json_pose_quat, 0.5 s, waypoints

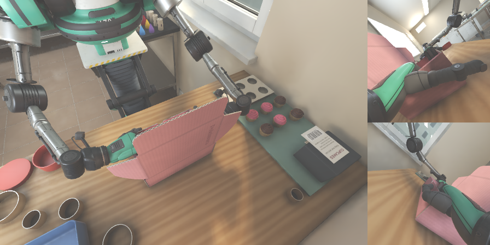R 482 -46 870, 1 56 -83, -7 83 56, 0, tips 49 81 74, 19 29 86, 5 31 84, -9 28 87, -40 123 85. L 535 107 871, 0 -58 -81, 4 81 -58, 15, tips 120 -1 48, 20 -31 83, 5 -30 84, -14 -28 84, -40 -123 85. Base. Camera 794 -57 1397, -52 28 -81, 48 88 0
{"right": {"position": [0.482, -0.046, 0.870], "rotation": [0.013, -0.032, 0.956, 0.293], "gripper": 0.000, "thumb": [0.049, 0.081, 0.074], "index": [0.019, 0.029, 0.086], "middle": [0.005, 0.031, 0.084], "ring": [-0.009, 0.028, 0.087], "little": [-0.040, 0.123, 0.085]}, "left": {"position": [0.535, 0.107, 0.871], "rotation": [0.004, 0.017, 0.951, -0.307], "gripper": 0.015, "thumb": [0.120, -0.001, 0.048], "index": [0.020, -0.031, 0.083], "middle": [0.005, -0.030, 0.084], "ring": [-0.014, -0.028, 0.084], "little": [-0.040, -0.123, 0.085]}, "base": [0.000, 0.000, 0.000]}

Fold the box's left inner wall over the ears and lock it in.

{"right": {"position": [0.479, -0.046, 0.872], "rotation": [0.012, -0.031, 0.956, 0.292], "thumb": [0.049, 0.082, 0.074], "index": [0.019, 0.029, 0.084], "middle": [0.005, 0.031, 0.080], "ring": [-0.009, 0.026, 0.084], "little": [-0.039, 0.123, 0.085]}, "left": {"position": [0.532, 0.107, 0.873], "rotation": [0.005, 0.017, 0.951, -0.307], "thumb": [0.120, 0.000, 0.049], "index": [0.020, -0.031, 0.078], "middle": [0.005, -0.030, 0.079], "ring": [-0.014, -0.029, 0.080]}, "base": [-0.015, 0.002, 0.003]}
